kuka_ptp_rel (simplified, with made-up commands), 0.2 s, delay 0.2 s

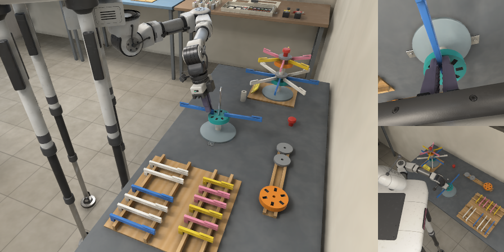R joints -21 95 89 138 104 84 99, 506 -281 907, 24 -18 -95, 62 79 0, 7. Torso joints 627. Base. Camera 187 -1162 1538, 21 76 -61, 96 -27 -1

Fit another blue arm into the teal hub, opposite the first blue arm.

PTP_REL {A1 -0.11, A2 -0.30, A3 1.01, A4 0.58, A5 1.80, A6 -0.45, A7 -0.74}
GRIP(0.0)
